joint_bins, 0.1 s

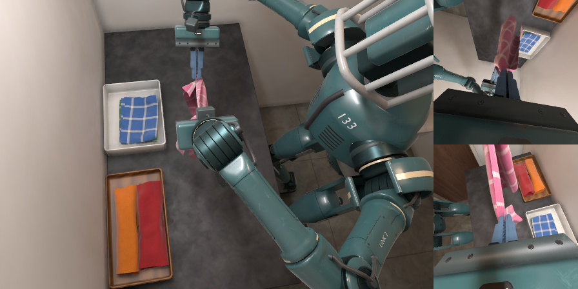R joints 77 58 -51 107 113 -85 -35, 437 -170 321, 9 64 -76, 100 -7 6, 3. L joints 122 35 -91 87 -45 75 146, 456 41 435, 3 -61 -79, 100 1 3, 2. Torso joints 326. Camera 511 372 1063, -12 -40 -91, -99 15 6

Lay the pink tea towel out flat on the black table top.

128 127 127 129 127 129 132 0 130 127 128 126 128 130 131 0 128
